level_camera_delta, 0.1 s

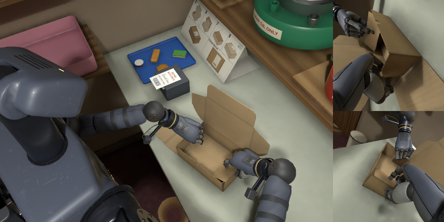R 133 1005 519, -10 99 12, -66 -16 73, 7, tips 13 44 122, 15 88 125, 6 43 70, -10 41 63, -21 39 57. L 15 1034 698, 40 82 41, -72 0 69, 0, tips 16 -37 107, 19 -49 108, 7 -45 62, -10 -43 56, -22 -41 51. Base. Camera 1064, -8 78 62, 100 10 0

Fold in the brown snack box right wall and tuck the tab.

R499503501500500500494t501512495i500492500m500500500r500500500l500500501 L502499501500500500500t504481488i504516487m500500501r500500500l500500501 B500500500
